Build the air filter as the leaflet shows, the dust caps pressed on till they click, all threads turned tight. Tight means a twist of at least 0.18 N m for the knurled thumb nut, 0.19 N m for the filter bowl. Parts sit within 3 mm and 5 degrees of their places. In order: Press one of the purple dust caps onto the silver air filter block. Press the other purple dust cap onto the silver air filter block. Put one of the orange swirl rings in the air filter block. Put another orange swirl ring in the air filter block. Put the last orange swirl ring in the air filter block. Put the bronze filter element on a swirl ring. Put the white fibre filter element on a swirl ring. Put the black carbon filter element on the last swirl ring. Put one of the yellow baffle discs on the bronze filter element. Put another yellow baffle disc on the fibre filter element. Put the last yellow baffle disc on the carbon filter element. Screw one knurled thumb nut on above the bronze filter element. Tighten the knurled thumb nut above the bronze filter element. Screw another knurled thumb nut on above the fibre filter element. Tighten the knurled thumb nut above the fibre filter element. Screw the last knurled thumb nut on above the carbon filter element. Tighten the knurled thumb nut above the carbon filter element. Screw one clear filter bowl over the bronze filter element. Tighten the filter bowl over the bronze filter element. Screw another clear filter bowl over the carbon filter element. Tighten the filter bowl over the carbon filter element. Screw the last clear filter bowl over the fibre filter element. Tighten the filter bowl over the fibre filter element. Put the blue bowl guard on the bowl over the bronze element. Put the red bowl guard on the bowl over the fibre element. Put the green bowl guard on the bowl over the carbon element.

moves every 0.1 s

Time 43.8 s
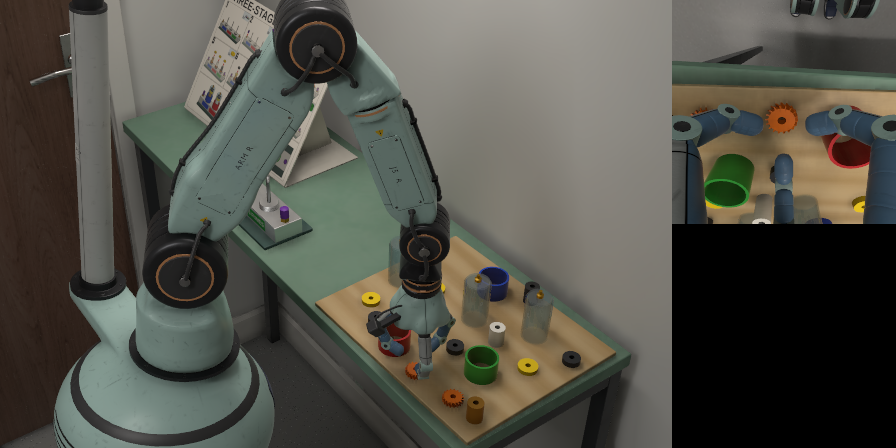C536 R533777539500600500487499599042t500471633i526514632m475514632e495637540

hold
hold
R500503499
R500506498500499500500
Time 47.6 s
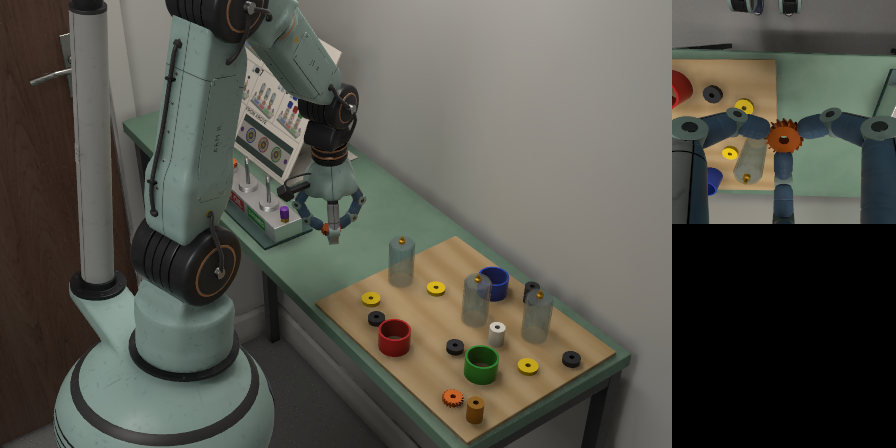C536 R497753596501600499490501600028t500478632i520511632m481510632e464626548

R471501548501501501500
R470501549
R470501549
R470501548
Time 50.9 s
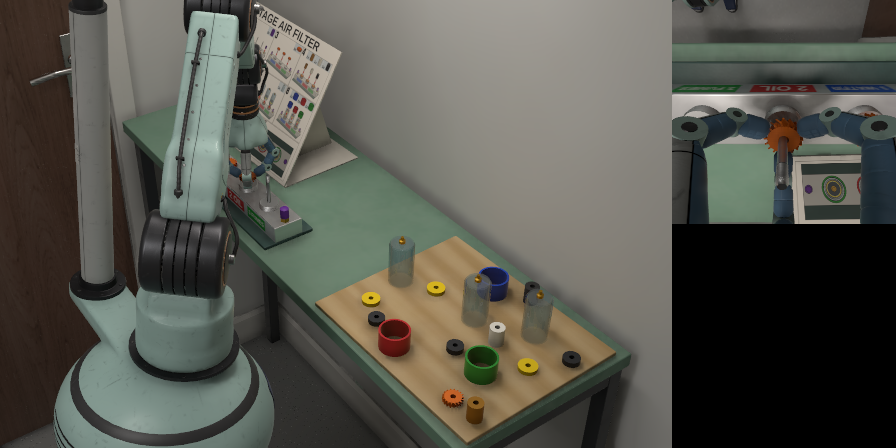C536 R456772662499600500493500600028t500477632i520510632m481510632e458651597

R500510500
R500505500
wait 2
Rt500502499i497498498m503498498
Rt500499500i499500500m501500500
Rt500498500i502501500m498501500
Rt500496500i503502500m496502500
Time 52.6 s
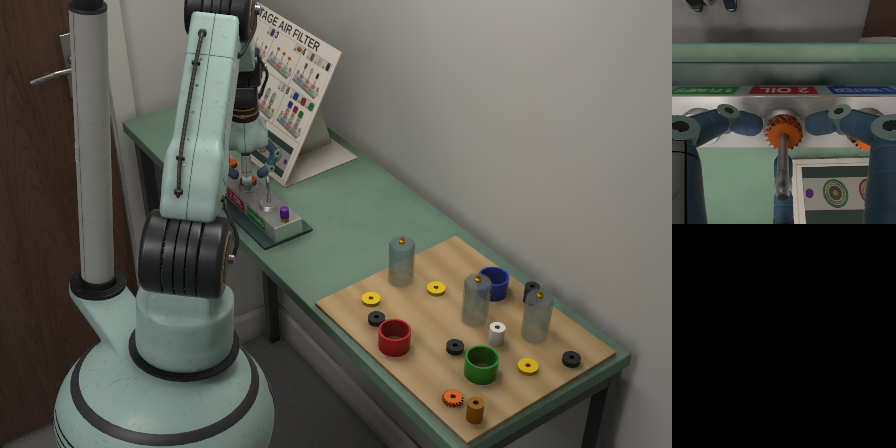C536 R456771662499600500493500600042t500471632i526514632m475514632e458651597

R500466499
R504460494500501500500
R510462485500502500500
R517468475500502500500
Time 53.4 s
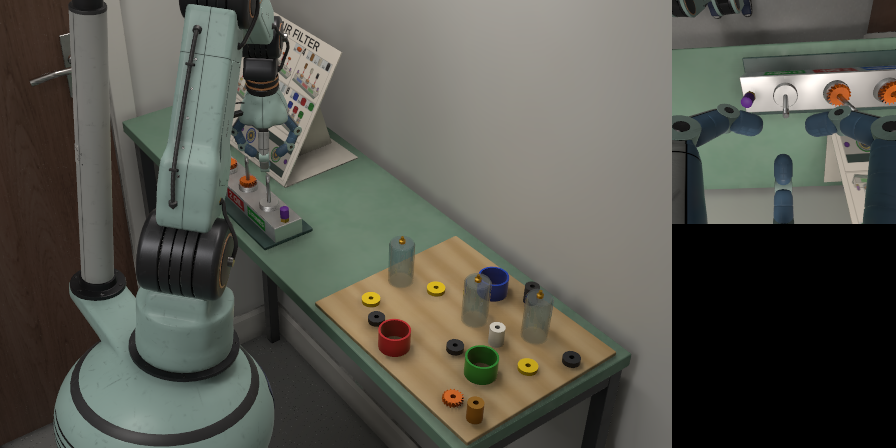C536 R469748642499600500499500600042t500471632i525515632m475514632e462634573

R529499456499503499500
R528500456499503499500
R529500456499503500500
R529500455499503500500
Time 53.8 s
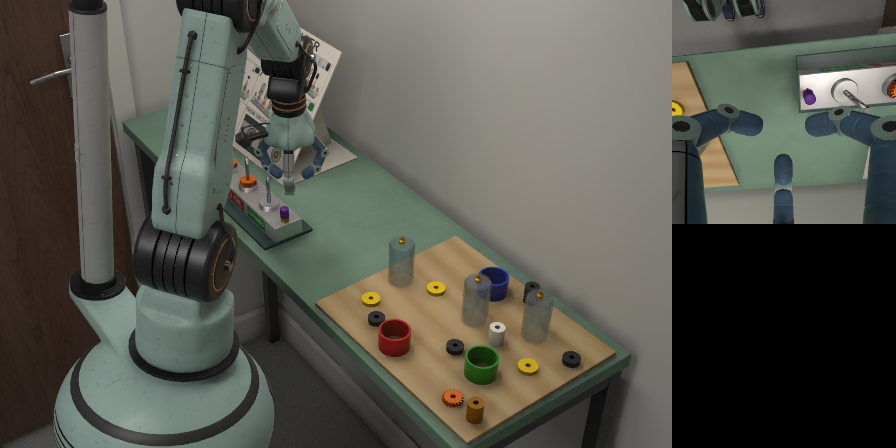C536 R482748623499600500503500600042t500471632i525515632m475514632e464629559

R529500456500503499500
R529500455500503499500
R529500455499503500500
R528500456499503500500
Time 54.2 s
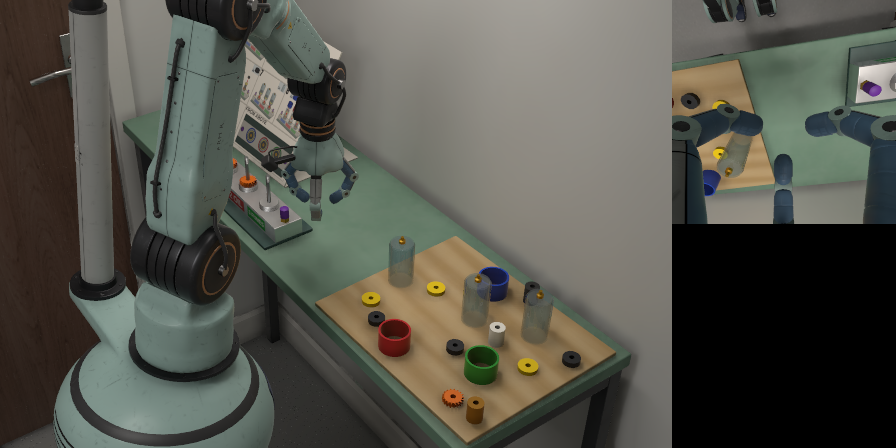C536 R494748603499600501507499600042t500471632i525515632m475514632e463626548

R529500457499504499500
R529500456499504499500
R529500455499503499500
R529500455499503499500
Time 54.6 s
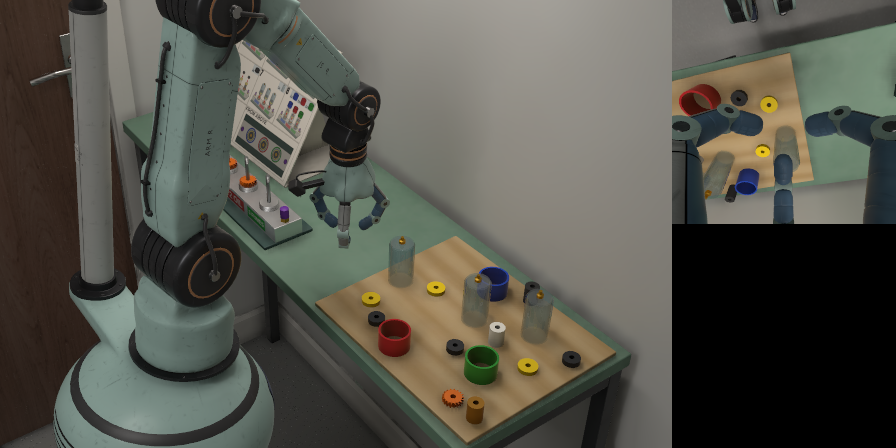C536 R507748584499600501513499599042t500471632i525515632m475514632e461625542

R529500456499503500500
R530500456499503500500
R530501456499504499500
R530502456498504499500
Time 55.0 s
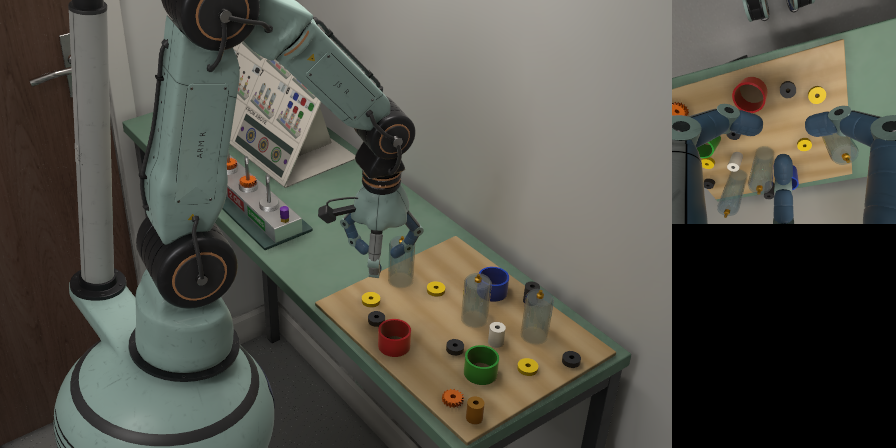C536 R520748565499600501518499598042t500471632i525515632m475514632e462625540

R530504456498503499500
R530507456499503499500
R529510457499503499500
R529515457499502500500
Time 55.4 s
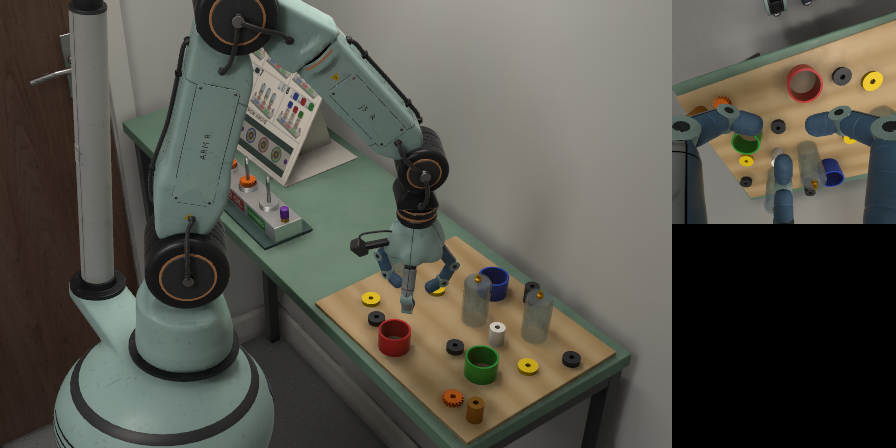C536 R532751545500600501522499597042t500471632i525515632m475514632e471627540

R528519459499502500500
R526526462499502499500
R523533465499502499500
R518538473499502499500
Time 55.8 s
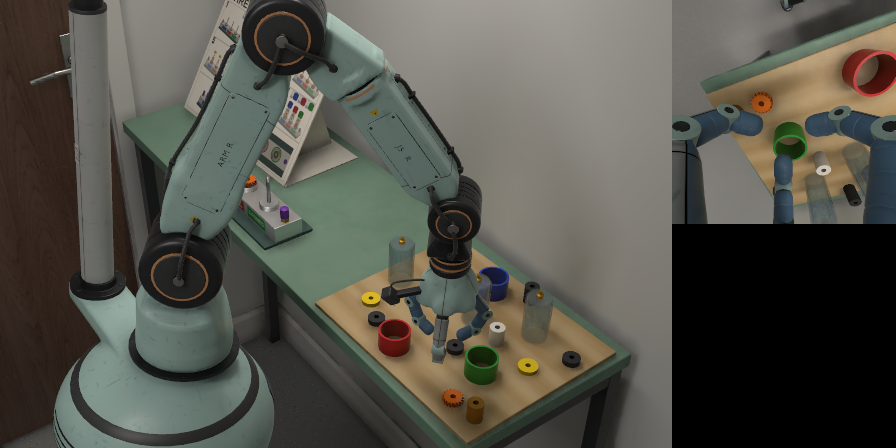C536 R542760530500600501525499597042t500471632i525515632m475514632e488633536

R513540483499502499500
R508537490
R504526495499501500500
R501514498
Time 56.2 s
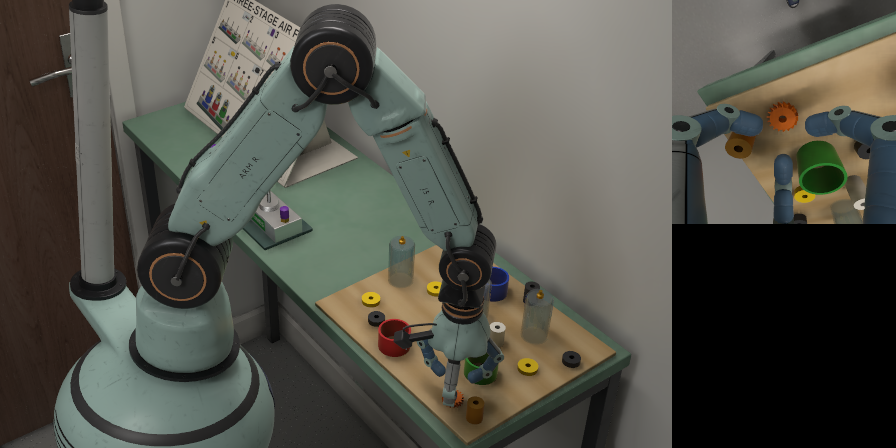C536 R547777523499600500527500596042t500471632i525515632m475514632e501641533

R500506500
R500502501500500499500
hold
R500500500
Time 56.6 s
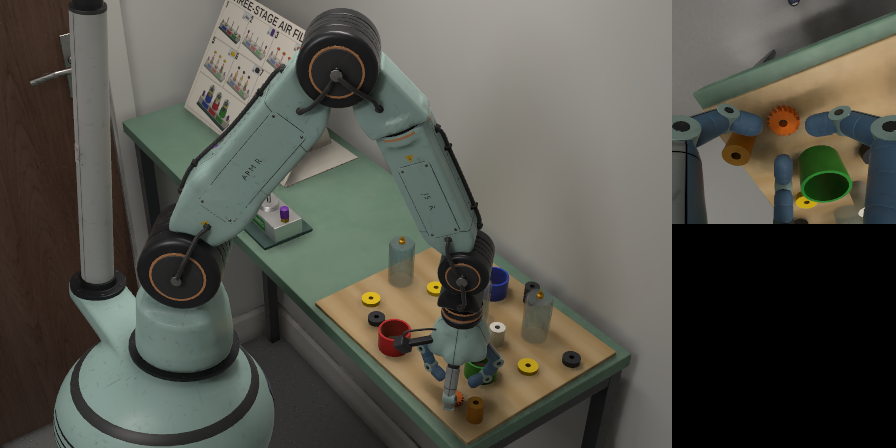C536 R547778523500600500527500596042t500471632i525515632m475514632e502641533

R500501500
R499503500
R499508500
R499512499
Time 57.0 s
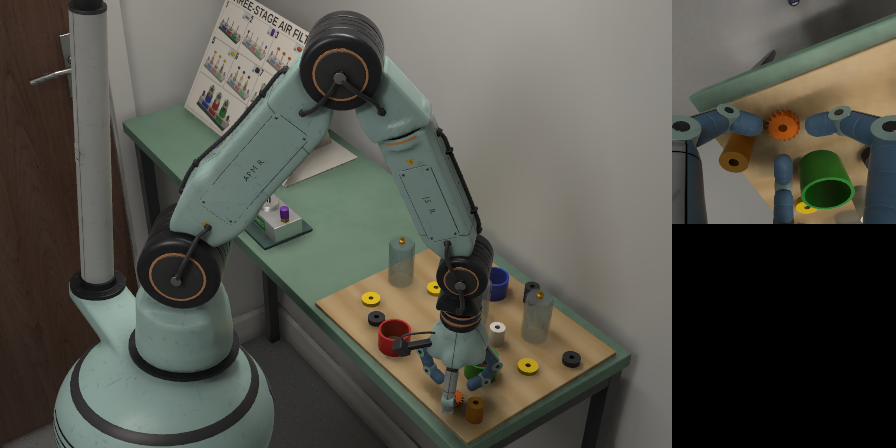C536 R546780523500600500527500596042t500471632i525515632m475514632e503642533

R500512499
R500509500
R500506500
hold
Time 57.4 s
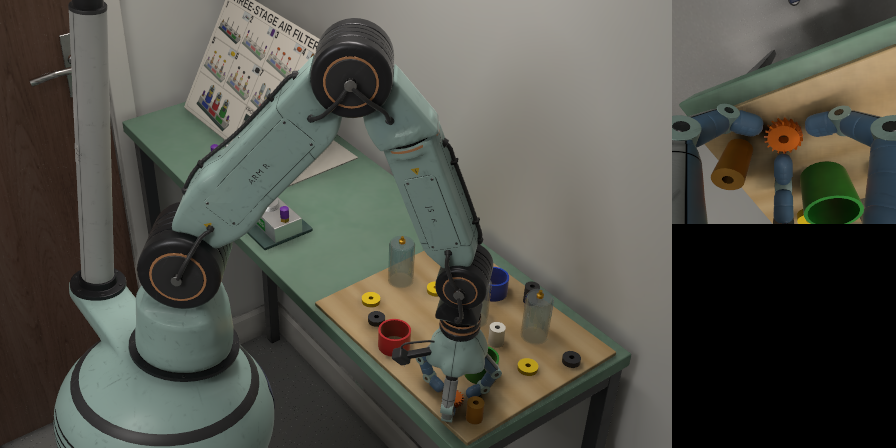C536 R546784523500600500527500596042t500471632i525515632m475514632e506645532

R500500500
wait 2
Rt500505500i496498500m504498500
hold
Rt500505500i496497500
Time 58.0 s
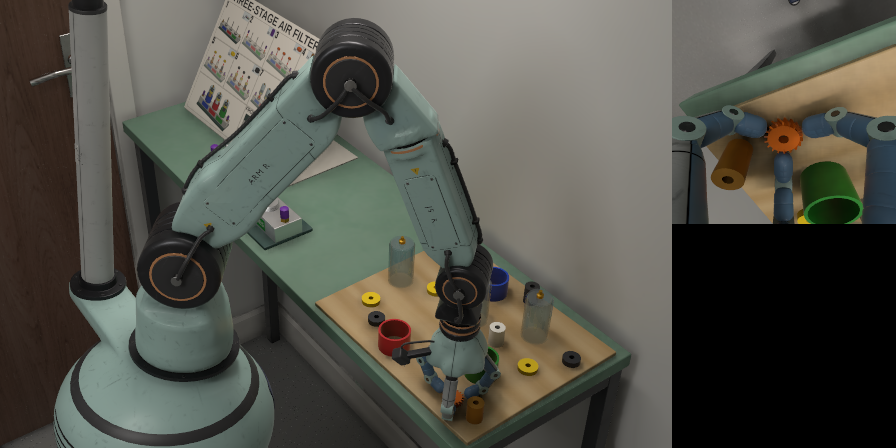C536 R546784523500600500527500596035t500475632i522513632m478512632e506644532

Rt500503500i496497500m504498500
Rt500503500m504498500
Ri499499500
Rt500499499i498499499m502500499
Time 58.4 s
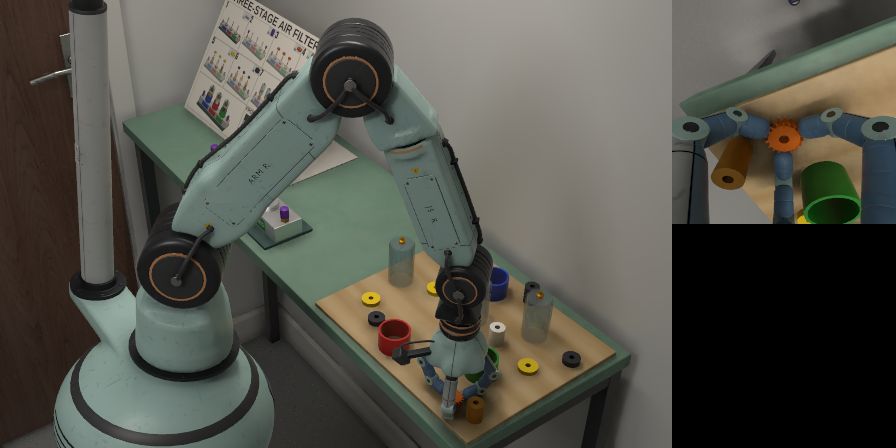C536 R546784523500600500527500596030t500477633i520511633m480511633e506644532

Rt500501498i495497497m504498497
Rt500503498i492496496m507496496
Rt500504498i493497496m506497496
R500496500m506497497
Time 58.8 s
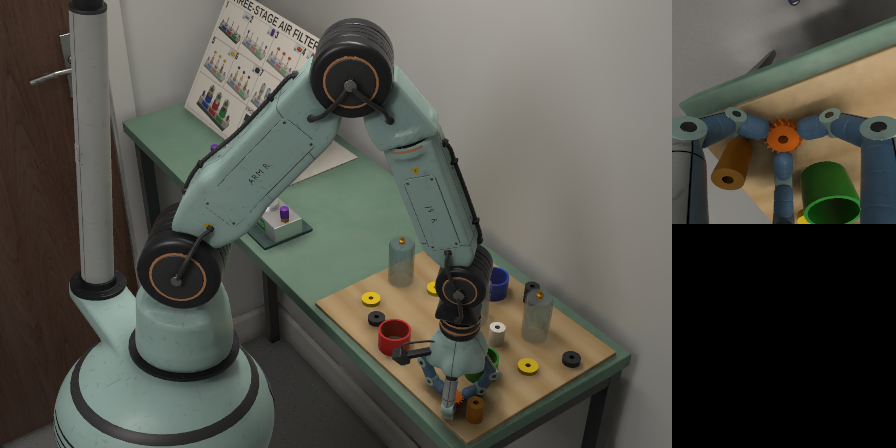C536 R546784523500600500527500596028t500477632i519510632m480511632e506644532

R500490500
R498478503500499500500
R495464507
R490457515500498500500
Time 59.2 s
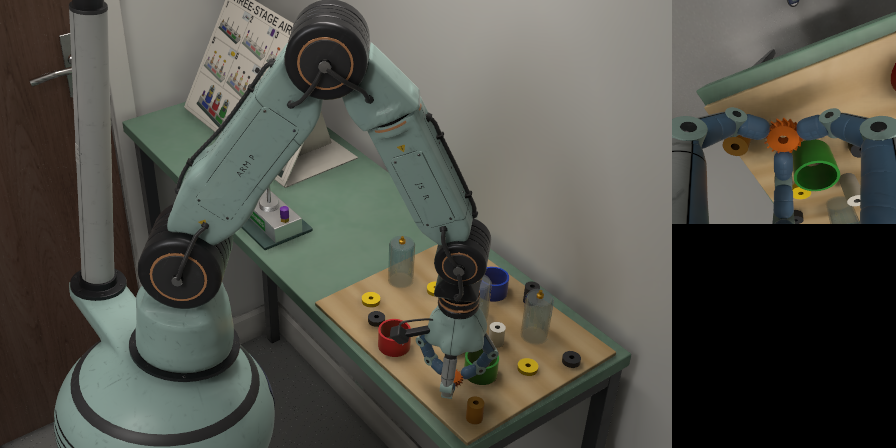C536 R545772525501600500526500596028t500477632i519510632m481511631e498639534

R484459525500497500500
R480465533500497501500
R475472539500497501500
R473480542500497501500
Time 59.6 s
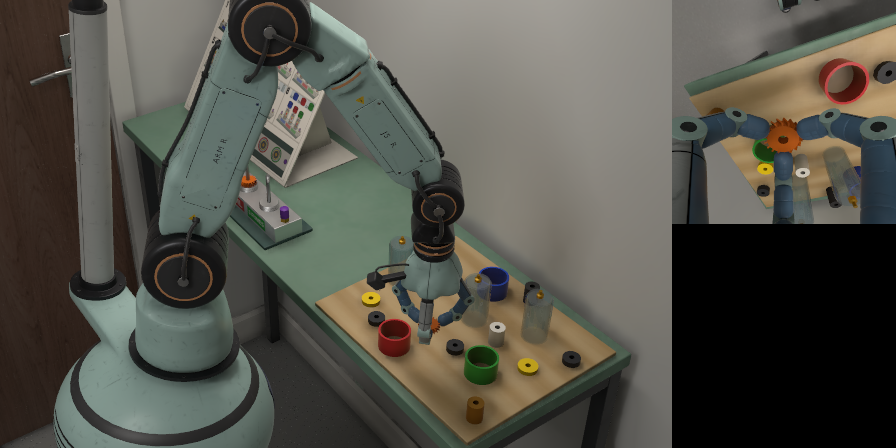C536 R537759538501600499523500597028t500477632i519510632m481511631e480630539

R471484545500496501500
R471489546501496501500
R470493547501496500500
R470496547501496501500
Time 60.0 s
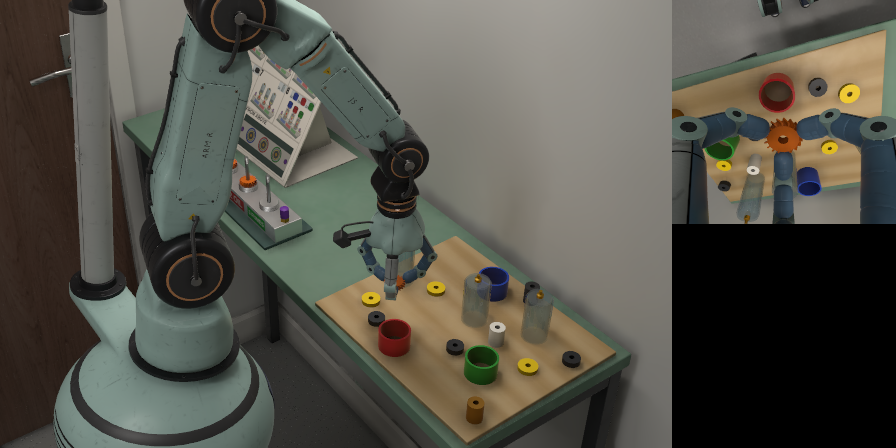C536 R523753560501600499516501599028t500477632i519510632m481511631e468626541

R469498548501495501500
R470500547501495501500
R470500547501496501500
R470501547501496501500
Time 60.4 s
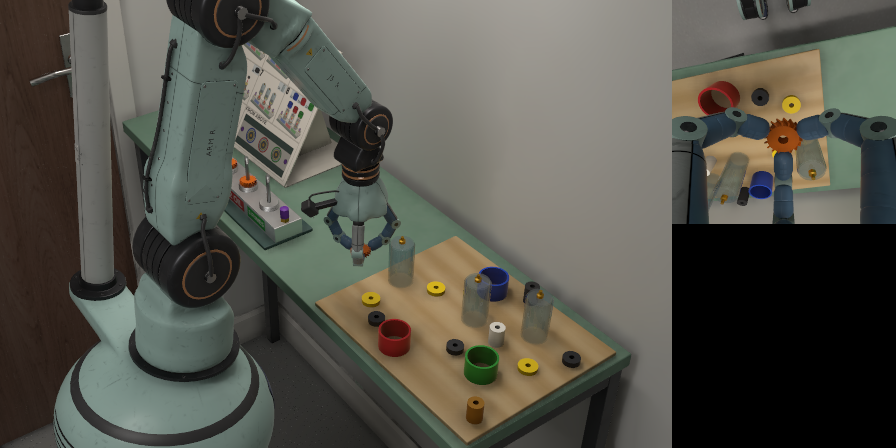C536 R509753580501600499510501599028t500477632i519510632m481511631e464626543

R470501547501495501500i495497497m505497497
R470501548501495501500
R470501548501496501500
R470501547501496501500
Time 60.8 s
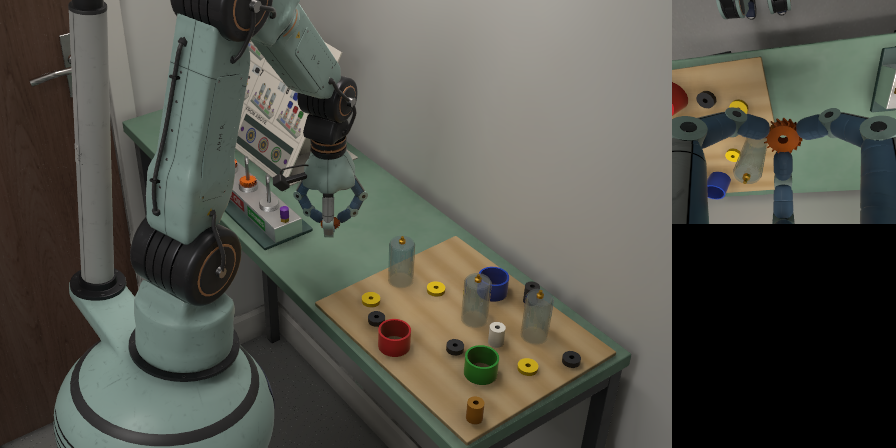C536 R496753601501600499503501600028t500477632i519510632m480510631e465627549

R469501549501496501500
R469501549501496501500
R470501548501496501500
R470501548501496501500
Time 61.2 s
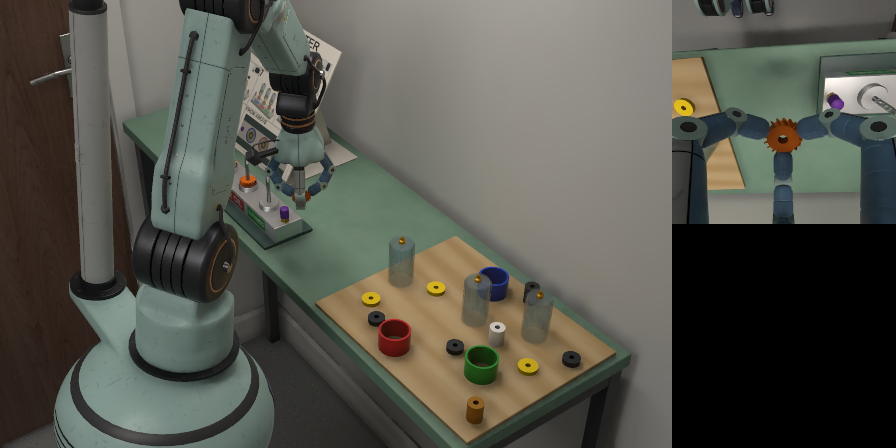C536 R485753619501600499498501600028t500477632i519510632m480510631e465630560

R470501549501497500500
R471501546501498500500
R472501544501497501500
R477501537
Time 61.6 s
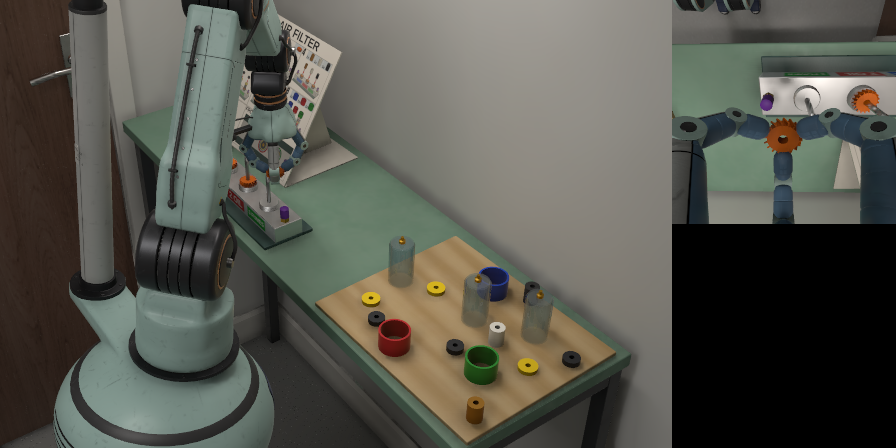C536 R471753641501600499493501600028t500477632i519510632m480510631e463635573

R485501525
R491501514
Rm504496498
hold
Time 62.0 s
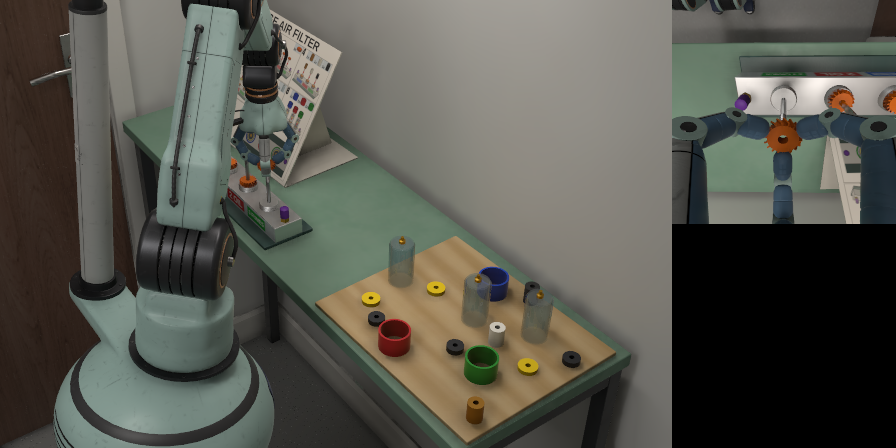C536 R467753646500600499493501600028t500477632i519510632m480510631e462637578

hold
R500503501500499501500
R500507501
R500510501499500502500
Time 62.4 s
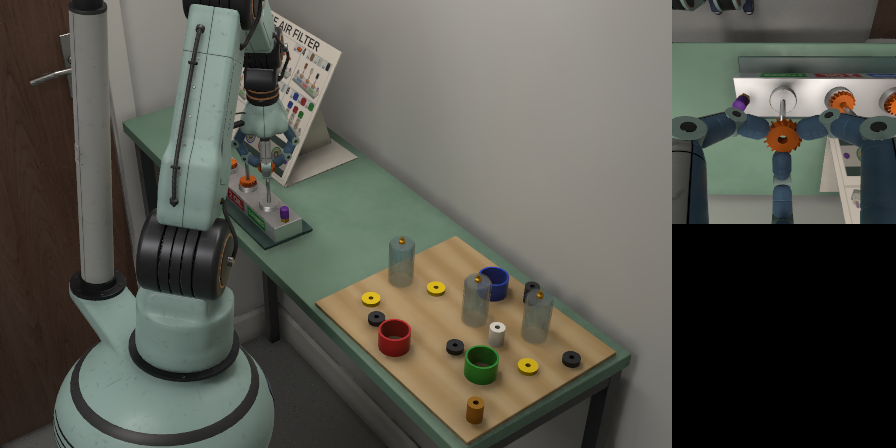C536 R467754646499600499492500600028t500477632i519510631m480509632e462638579

R500512500
R500510500499500501500
R500506500
R500503500
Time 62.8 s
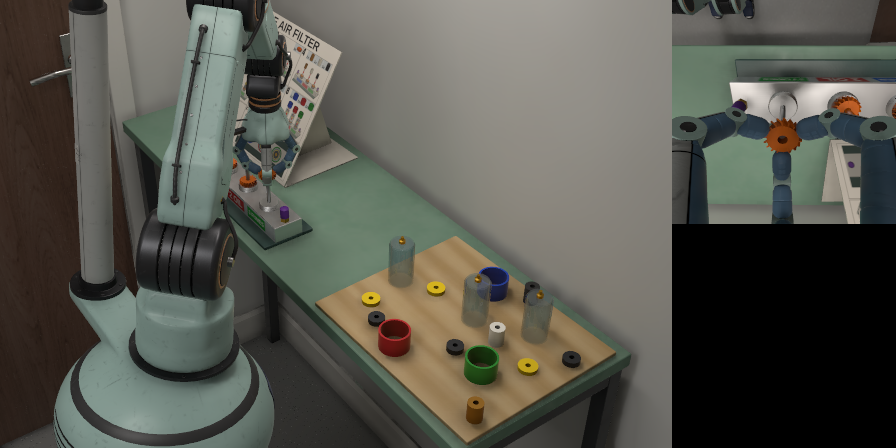C536 R467759646498600498493502600028t500477632i519510631m480509632e463639581

Ri495496497m506498497
hold
hold
R500504500
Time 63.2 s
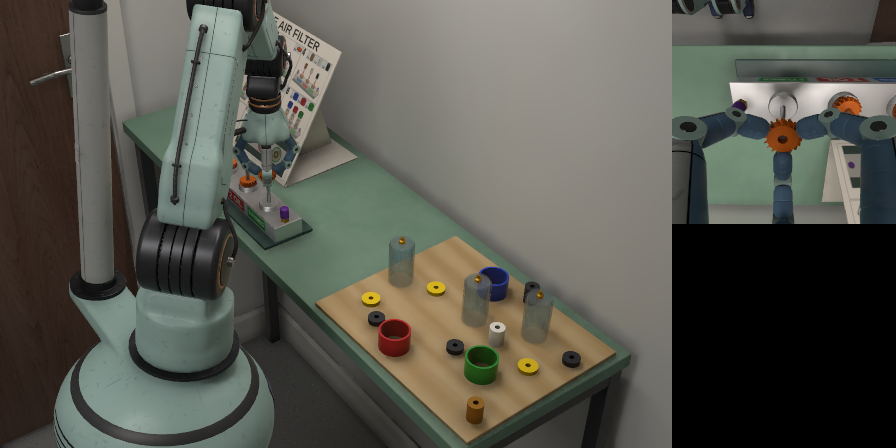C536 R467759646498600498493502600028t500477632i519510631m480510631e463640581

R500509500
R500517501
R500523501
R500525500
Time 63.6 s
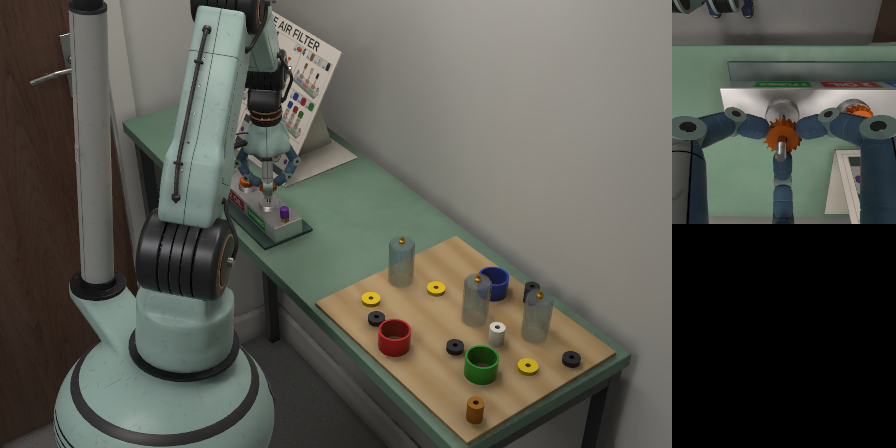C536 R467767646497600498493502600028t500477632i519509631m480510631e464642585

R500522500
R500517500
R500511500
R500505500
